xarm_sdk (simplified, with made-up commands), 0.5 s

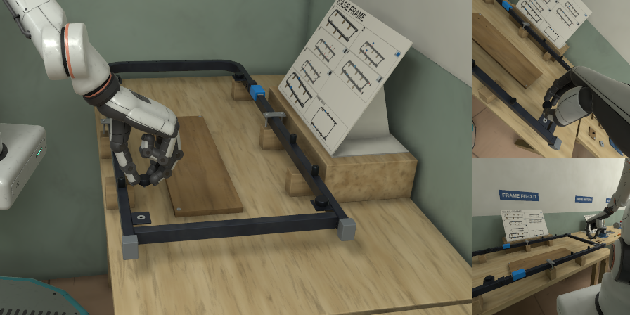R 497 -228 163, 0 0 -100, 89 45 0, 16, tips 20 46 177, 34 85 178, 9 83 178, -14 61 79, -31 60 72. Base. Camera 671 -1317 764, 0 89 -45, 100 3 6
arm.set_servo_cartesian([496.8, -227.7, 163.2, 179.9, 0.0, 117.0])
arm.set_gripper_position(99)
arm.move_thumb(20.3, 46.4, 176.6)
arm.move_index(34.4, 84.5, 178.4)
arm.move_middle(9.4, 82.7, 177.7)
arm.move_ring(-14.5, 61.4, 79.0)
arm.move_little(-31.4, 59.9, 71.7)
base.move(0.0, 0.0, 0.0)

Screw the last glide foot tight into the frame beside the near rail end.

arm.set_servo_cartesian([498.4, -264.7, 140.1, 180.3, 0.3, 119.6])
arm.set_gripper_position(7)
arm.move_thumb(21.8, 57.7, 173.6)
arm.move_index(32.6, 76.0, 175.6)
arm.move_middle(9.3, 79.4, 176.4)
arm.move_ring(-14.8, 61.8, 78.7)
arm.move_little(-30.8, 59.8, 71.7)
